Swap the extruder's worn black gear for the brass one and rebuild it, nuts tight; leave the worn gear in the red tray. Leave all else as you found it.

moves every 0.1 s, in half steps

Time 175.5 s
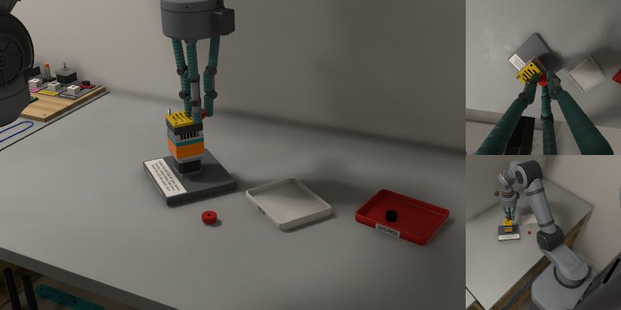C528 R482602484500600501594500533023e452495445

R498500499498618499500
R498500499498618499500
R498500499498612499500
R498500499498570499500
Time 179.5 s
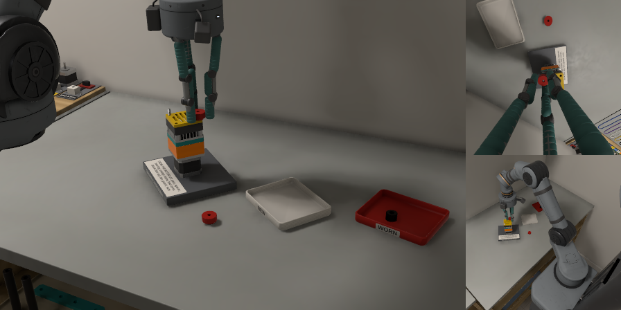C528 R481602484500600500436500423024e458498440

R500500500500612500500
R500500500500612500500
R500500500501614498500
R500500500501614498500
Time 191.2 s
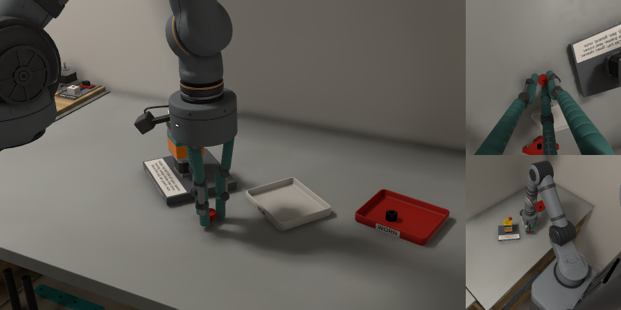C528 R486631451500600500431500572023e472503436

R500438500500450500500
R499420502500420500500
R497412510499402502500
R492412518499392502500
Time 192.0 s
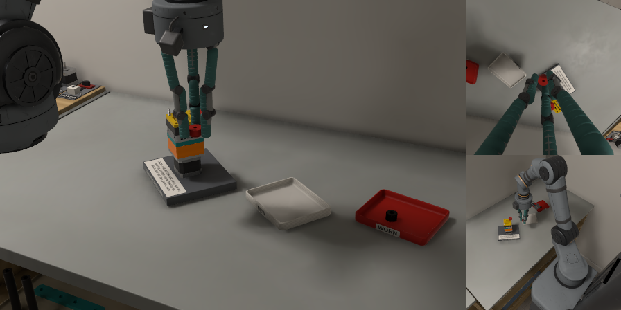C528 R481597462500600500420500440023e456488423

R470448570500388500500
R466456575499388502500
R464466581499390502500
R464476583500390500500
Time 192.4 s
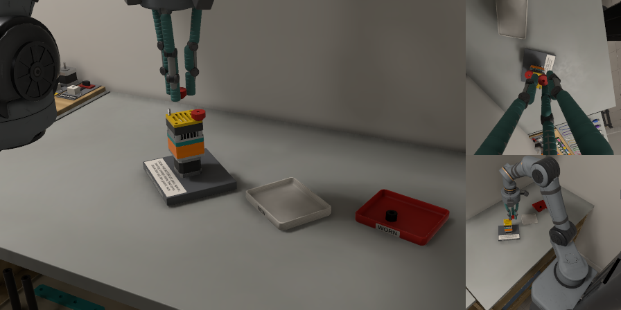C528 R473588478500600500490500401023e452489429

R465488577500394500500
R470500564502404501500
R482514538502432501500
R496522513502464501500
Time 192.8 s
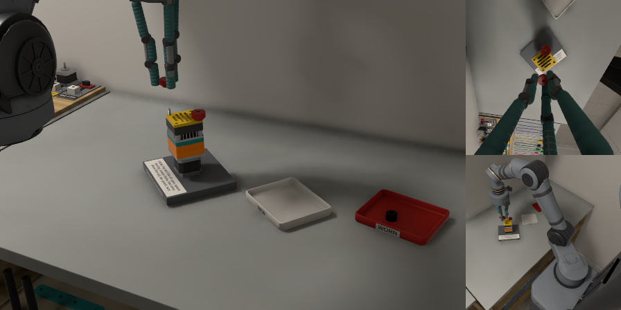C528 R468589489500600499548499413023e449493438

R502518501502486501500
R501512498
hold
hold
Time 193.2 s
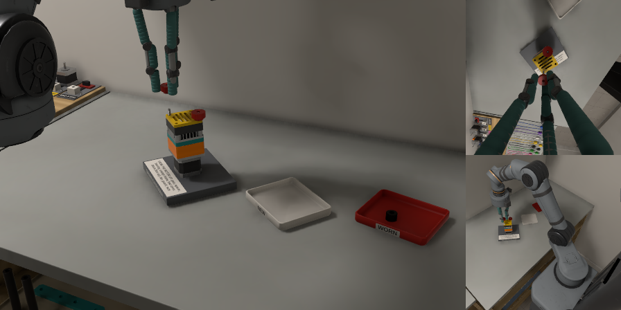C528 R468591489500600500551500414023e450494439

R500502500
hold
hold
hold
R500508500
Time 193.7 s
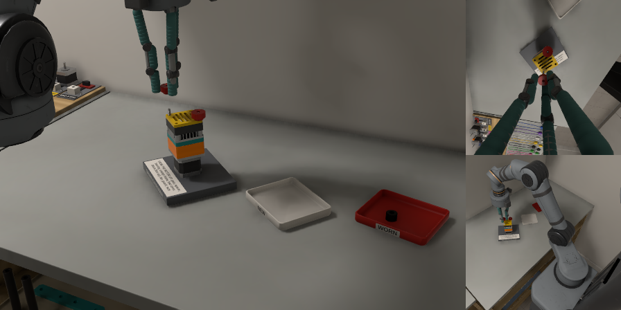C528 R468592489500600500551500414023e450494439

R498520499
R498528499
R500530500
R501524498
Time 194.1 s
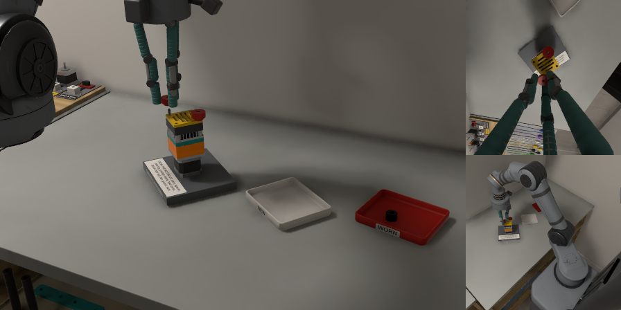C528 R468598489500600500551500414023e451496440

R501518498
R500512500
R500510500
hold
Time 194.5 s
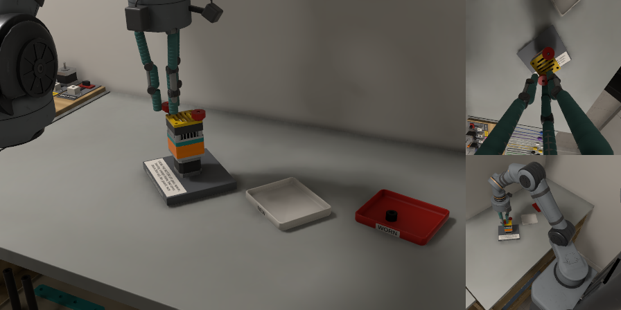C528 R468600489500600500551500414023e451497441

hold
hold
R500504500500496500500
R500508500500492500500
R500508500500490500500
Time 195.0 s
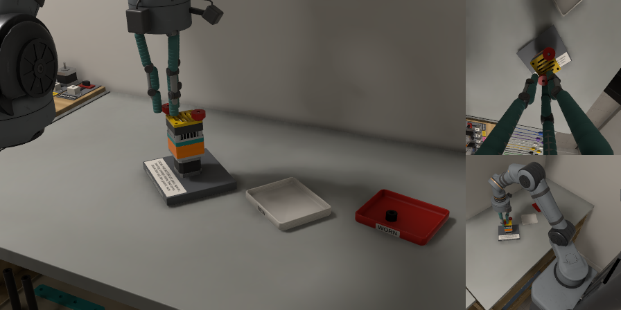C528 R468601489500600500554500416023e451497442

R500504500500498500500
R500504500500542500500e504506499
R500504500500590500500
R500504500500614500500
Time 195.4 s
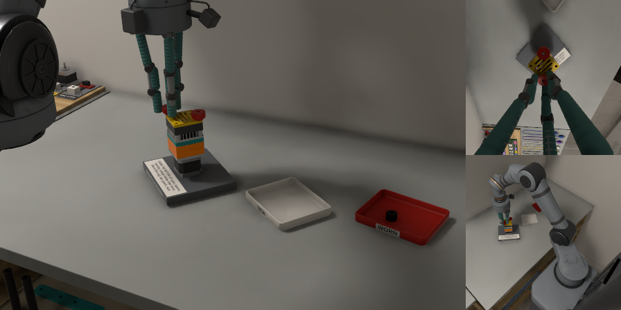C528 R468601489500600500526500403023e452497441

R500504500500620500500
R500504500500620500500
R500504500500620500500
R500504500500620500500
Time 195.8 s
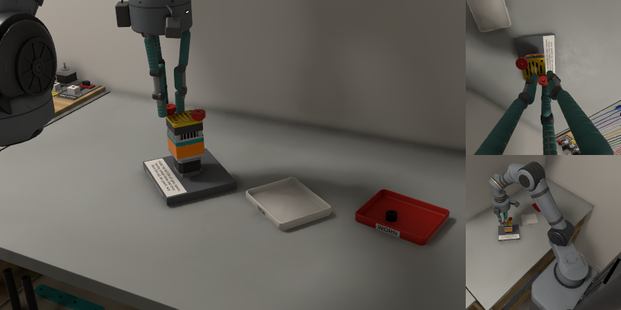C528 R468601489500600500442500419023e451497442

R500504500498620499500
R500504500499620497500
R500504500499620497500
R500502500498620499500
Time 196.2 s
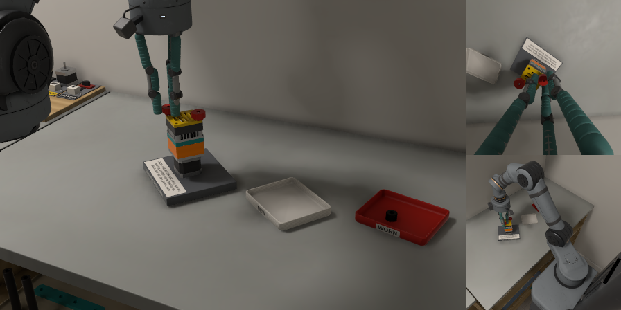C528 R468601489500600500400500494023e450496443

R500502500500620500500
R500502500501620498500
R500502500499618497500
R500502500498618499500
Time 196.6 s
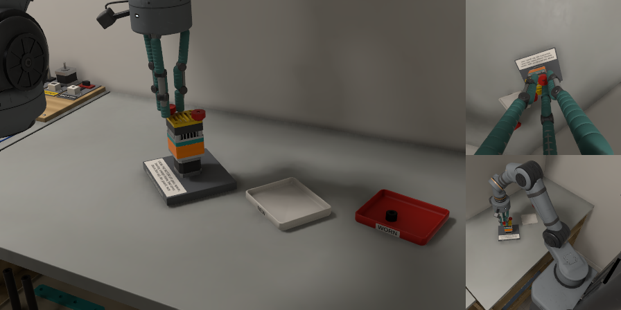C528 R468601489500600500433500574023e449495444

R500502500501618498500
R500502500501618498500
R498502499498618499500
R498502499498620499500
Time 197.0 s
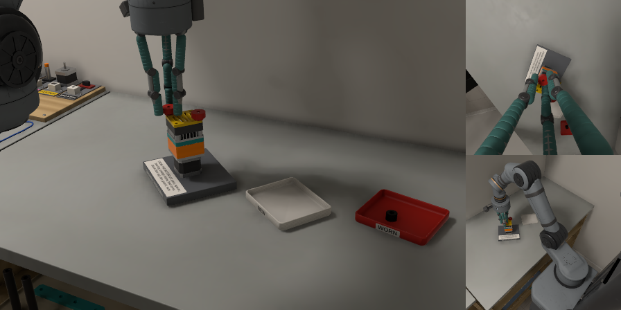C528 R468601489500600500515500599023e447494446

R498502499499620497500
R498502499499618497500
R498502499498618499500
R498502499498618499500e495502503
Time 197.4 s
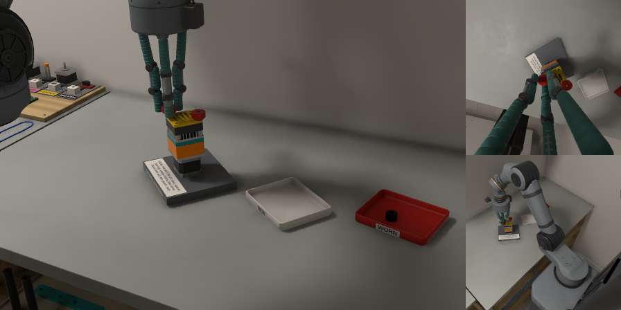C528 R468602489500600500586500551023e445494447

R498502499499618497500
R498502499498618499500
R498502499498610499500
R498502499498570499500
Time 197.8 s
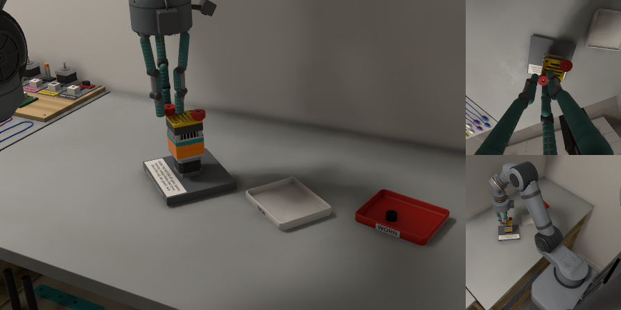C528 R468602489500600500597500476023e444494448

hold
R498502499498504499500
hold
hold
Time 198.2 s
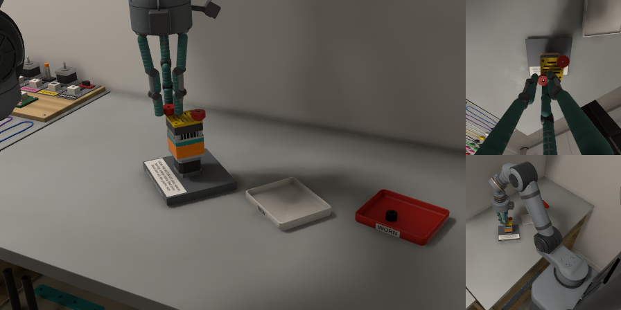C528 R468602489500600500590500457023e444494448

R498502499500450500510
R498502499500400500508
R498502499498380499500
R502500501500380500500
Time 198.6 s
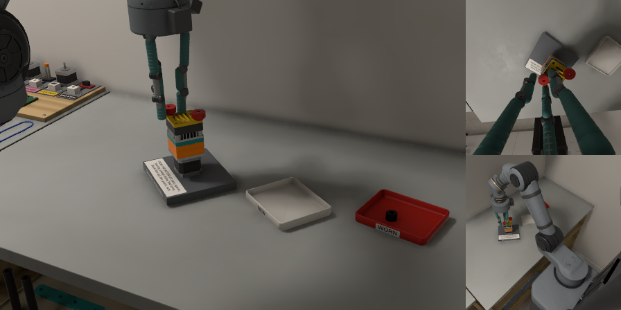C528 R468602489500600500597500525031e444494447

R502500501499382502500
R503500499499382502500
R500498500500380500500
R499498502502380501500
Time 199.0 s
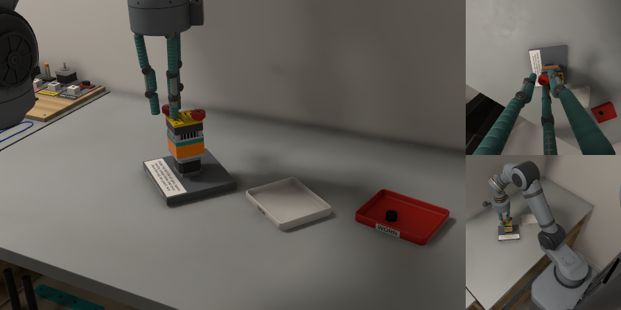C528 R468602489501600500551500586031e446494446

R500500500499382502500
R503500499499382502500
R502500501499382502500
R499500502499382502500
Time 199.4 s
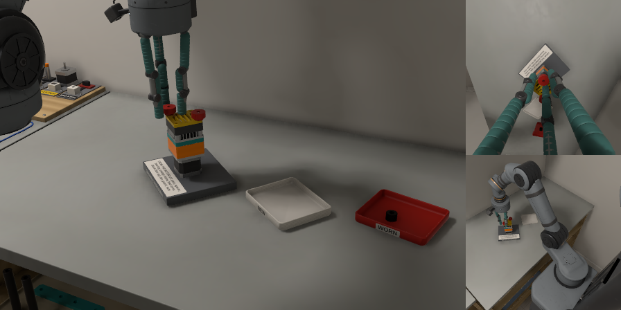C528 R468602489500600500456500590031e448495445

R500500500499382502500
R500500500501382503500
R502500501501382503500
R500500500500380500500
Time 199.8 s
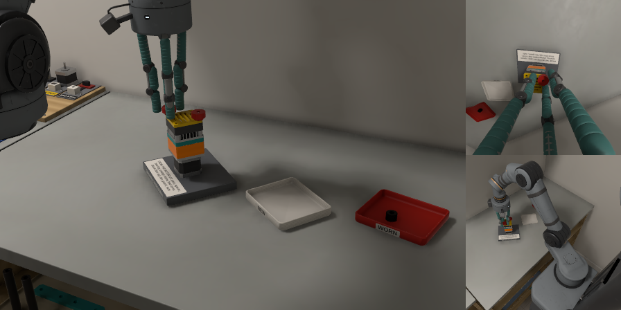C528 R468602489500600500402500522031e449495444

R500500500500380500500
R500500500499382502500
R500500500499382502500
R502500501500380500500
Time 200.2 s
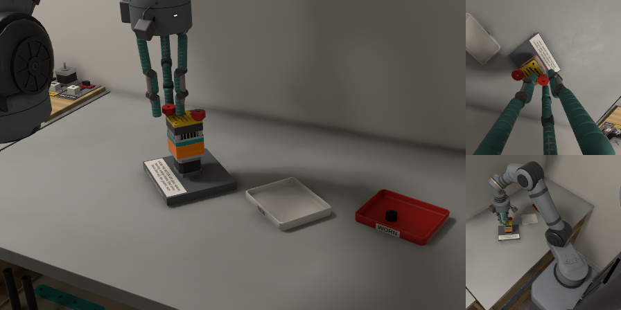C528 R468602489500600500422500438031e450496443

R500500500500380500500
R498500499499382502500
R500500500499382502500
R502500501500382500500
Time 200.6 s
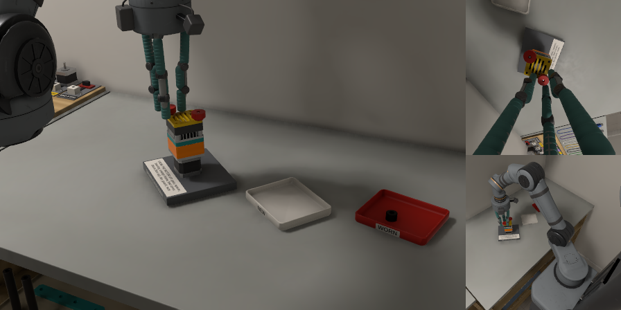C528 R468602489500600500500500400031e451497442

R500500500500380500500
R500500500500390500500
R500500500500432500500
R500500500500484500484
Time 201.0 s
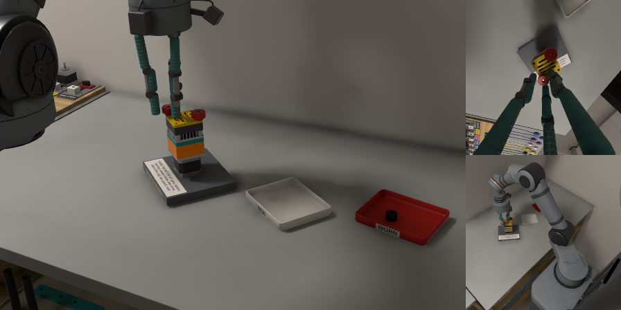C528 R468602489500600500559500419031e451497442

R500500500500546500500
R500500500500594500500e503502499
R500500500500616500500
R500500500500620500500
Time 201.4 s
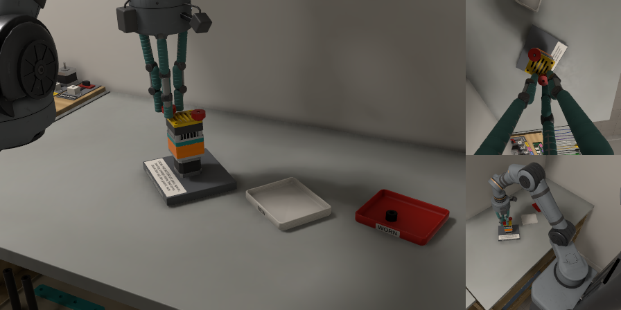C528 R468602489500600500494500400024e451497442

R500500500501620498500
R500500500501618498500
R500500500500618500500
R500500500500620500500
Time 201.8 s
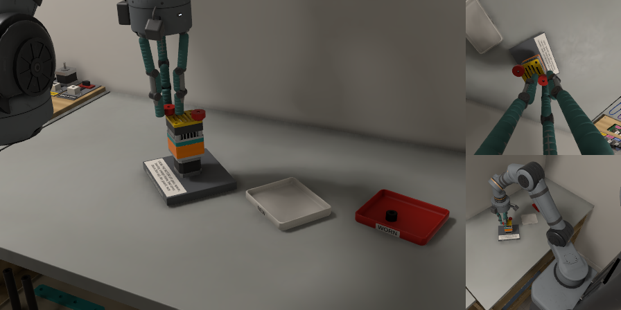C528 R468602489500600500419500442023e451496442

R500500500500620500500
R500500500500618500500
R500500500501618498500
R500498500501620498500
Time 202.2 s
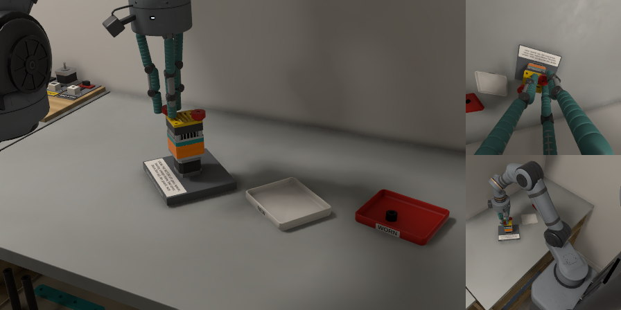C528 R468602489500600500404500527023e450496443

R500498500500620500500
R500498500500620500500
R498498499501618498500
R498498499499618497500
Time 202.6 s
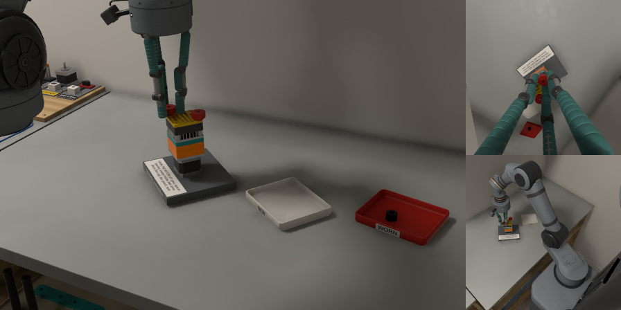C528 R468602489500600500460500592023e448495445

R498498499498620499500
R498498499500620500500e497498501
R498498499501620498500
R498498499501618498500
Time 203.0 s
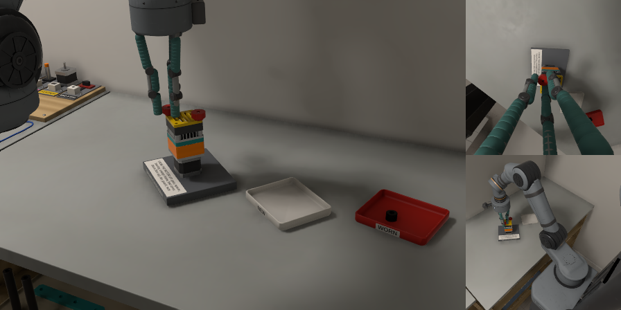C528 R468602489500600500547500588023e447494446

R498498499501618498500
R498498499499620497500
R498498499499620497500
R498498499499618497500
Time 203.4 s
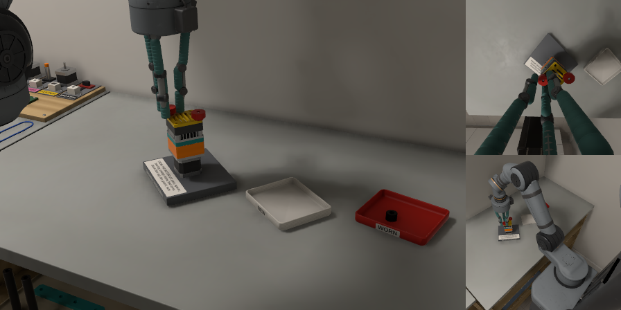C528 R468602489500600500598500519023e445494447

R498498499501618498500
R498498499500612500500
R498498499500570500500
R498498499498526499500
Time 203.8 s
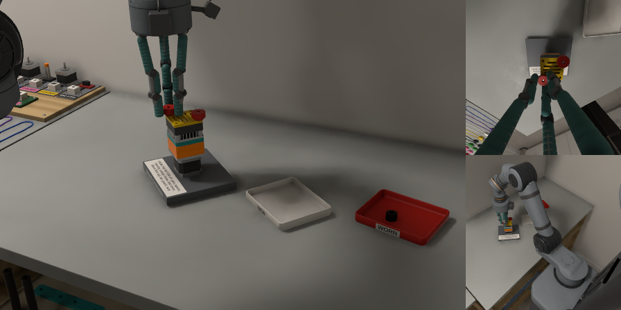C528 R468602489500600500590500456023e443494448

hold
hold
R498498499500452500510
R498498499500406500508
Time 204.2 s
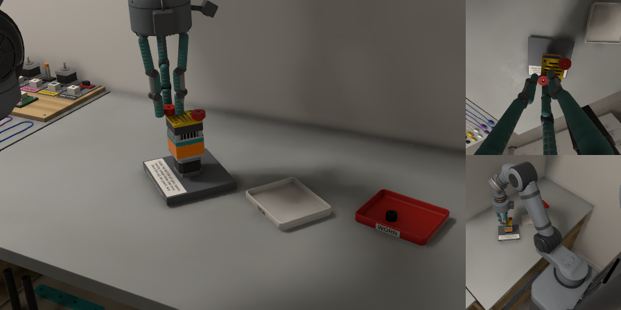C528 R468602489500600500597500478027e443494448

R498500499499390502500
R502500501499390502500
R502500501499390502500e516502490
R501500498500390500500
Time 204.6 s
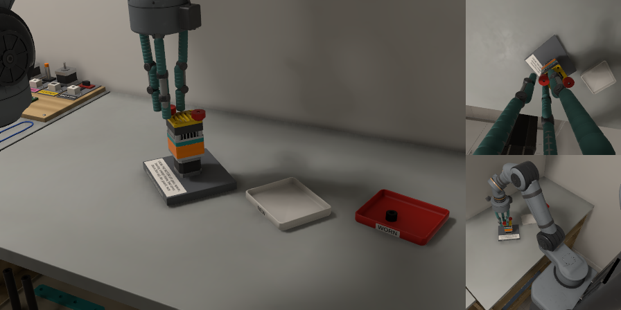C528 R468602489500600500583500556031e445494447

R501500498500390500500
R500500500499388502500
R499500502499388502500
R502500501501390503500
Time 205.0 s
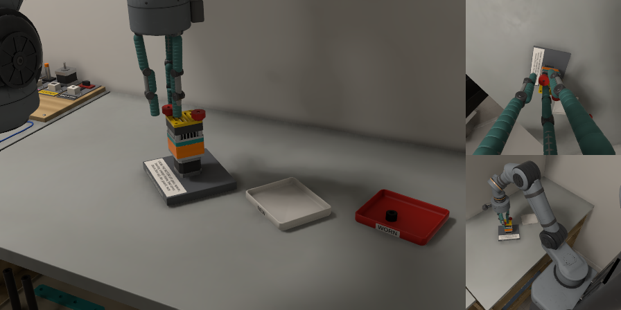C528 R468602489500600500513500599031e447494446

R502500501501390503500
R500500500500390500500
R500500500500390500500
R500500500499390502500
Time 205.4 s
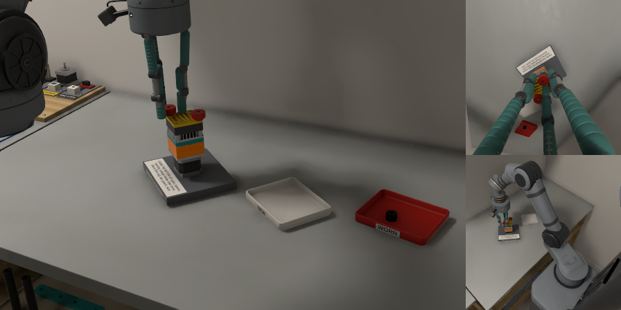C528 R468602489501600500436500577031e448495444

R500500500499390502500
R500500500499390502500
R500500500499390502500
R500500500499390502500
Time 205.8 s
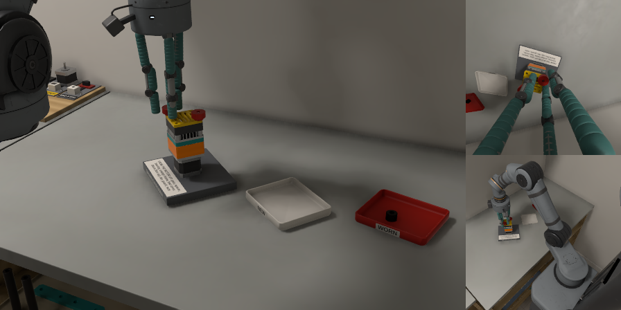C528 R468602489500600500400500505031e450496444

R500500500500388500500
R502500501500388500500
R500500500499390502500
R500500500499390502500
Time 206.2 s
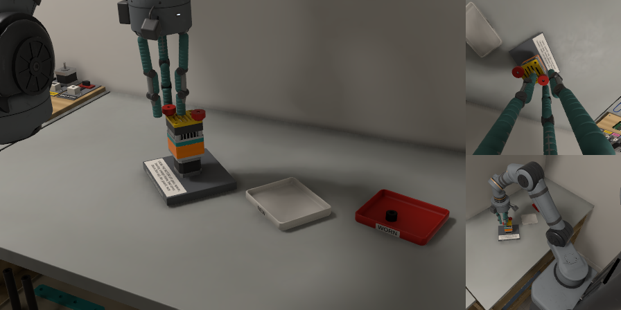C528 R468602489500600500429500430031e450496443

R500502500499390502500
R500500500500390500500
R500500500500390500500
R500500500500390500500
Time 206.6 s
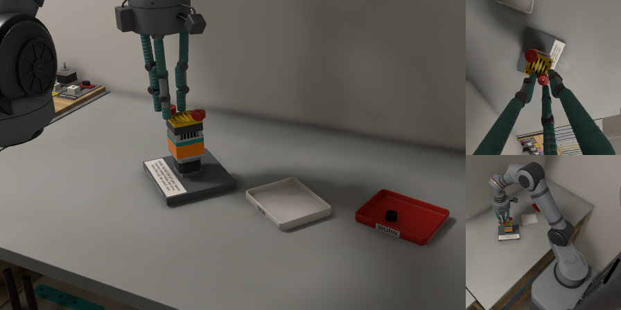C528 R468602489500600500504500400031e451497442

R500500500499390502500
R500500500499396502500
R500500500500434500500
R500500500500484500484
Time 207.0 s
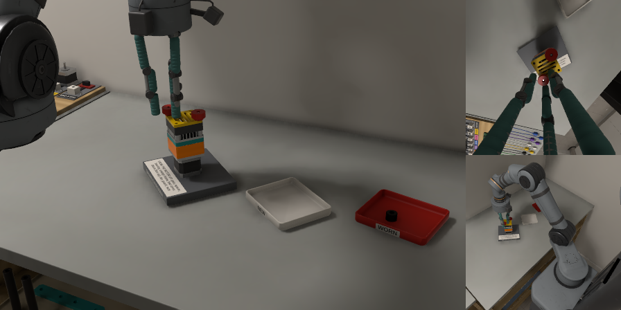C528 R468602489500600500560500420031e451498442

R500500500500548500500
R500500500500596500500
R500500500501616498500
R500500500501618498500e501500498
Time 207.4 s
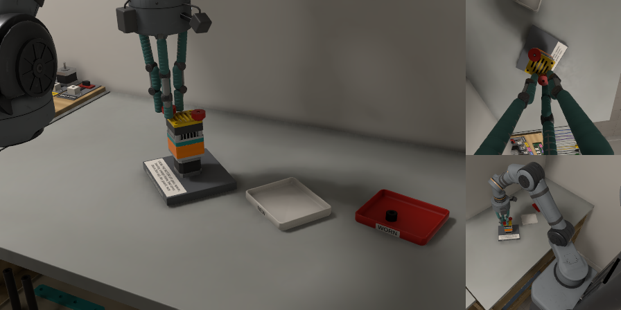C528 R468602489500600500495500400024e451497442

R500500500500620500500
R500500500500620500500
R500500500500620500500
R500500500501620498500
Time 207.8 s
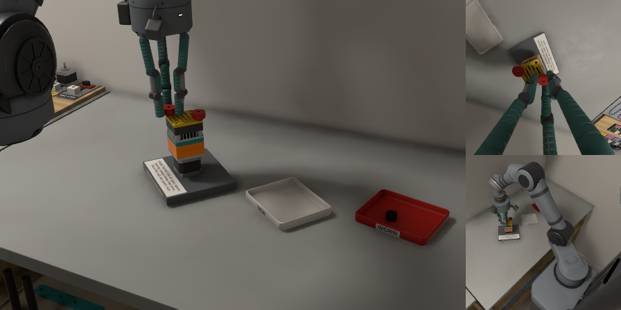C528 R468602489500600500419500442023e451497442

R500500500501618498500
R500500500501618498500
R500500500501620498500
R500500500501620498500
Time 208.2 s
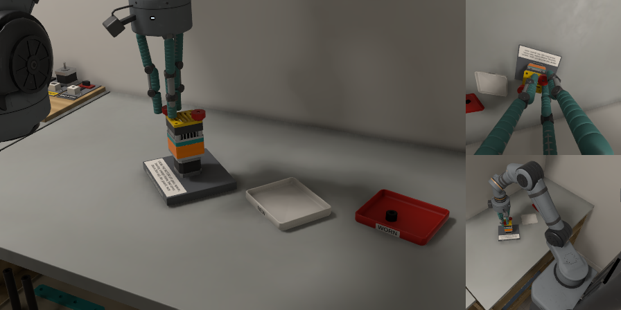C528 R468602489500600500404500527023e450496443

R500500500501618498500
R500500500501618498500
R500500500501620498500
R500500500499620497500
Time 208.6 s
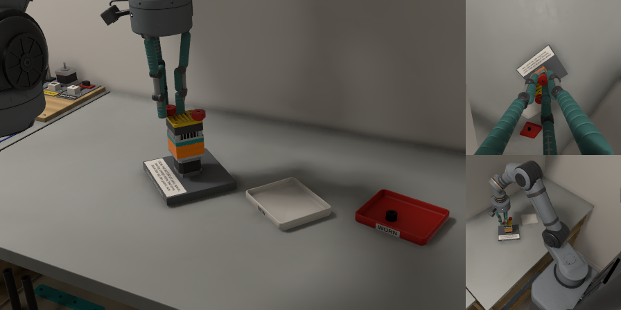C528 R468602489500600500461499592023e449495444

R498500499499620497500
R498500499501618498500
R498500499501618498500
R498500499499620497500
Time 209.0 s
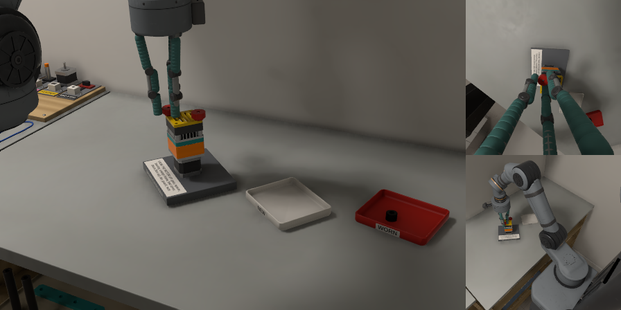C528 R468602489500600500536500593023e447494446

R498500499498620499500
R498500499498620499500
R498500499499618497500
R498500499499618497500
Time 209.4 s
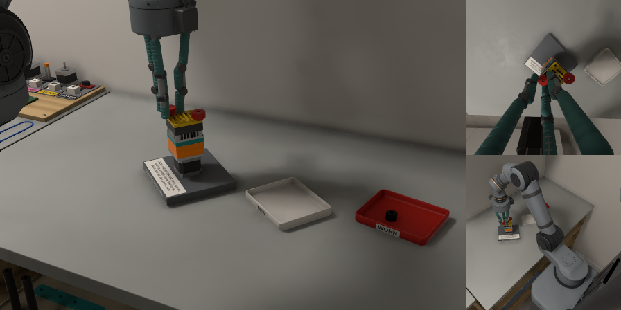C528 R468602489500600500598500519023e445494447

R498500499498620499500
R498500499500612500500e497500501
R498500499500570500500
hold
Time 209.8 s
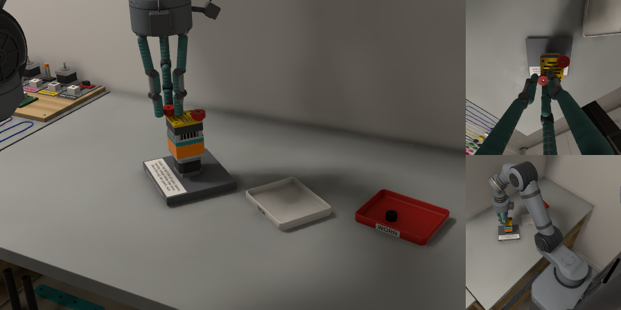C528 R468602489500600500590500456023e444494448

R498500499498504499500
hold
hold
R498500499500454500510
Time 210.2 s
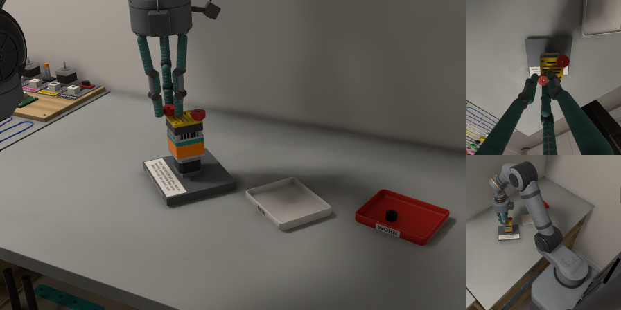C528 R468602489500600500591500459023e444494448

R498500499500406500507
R498500499500388500500
R502498501500388500500
R502500501499390502500
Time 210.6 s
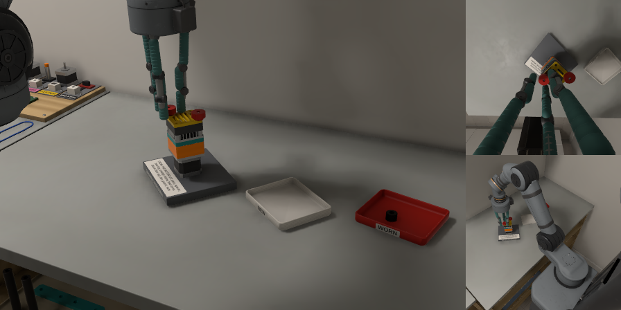C528 R468602489500600500592500539031e445494447

R502500501499390502500
R500500500499390502500
R500500500500390500500
R502500501500390500500
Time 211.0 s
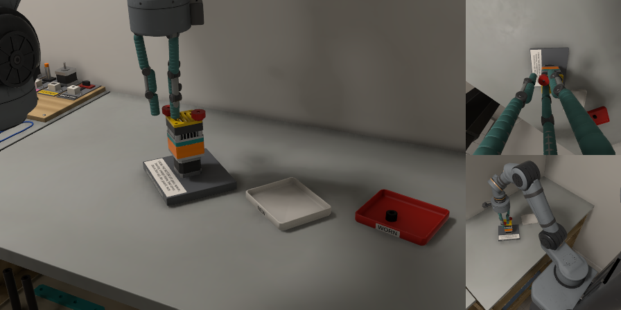C528 R468602489501600500533500594031e447494446

R502500501499388502500
R500500500499388502500
R500500500501390503500
R500500500501390503500
